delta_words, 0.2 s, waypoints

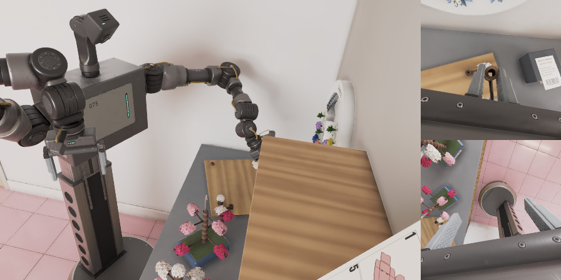R -317 546 665, 0 100 0, -96 0 -28, 110. L 313 868 1143, 62 74 -26, -39 0 -92, 21. Base. Camera 1086, 2 54 84, 100 -5 0

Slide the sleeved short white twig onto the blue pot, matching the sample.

R right 0 L left 20 up 14 near 35 cw 15 close 4 B500500500
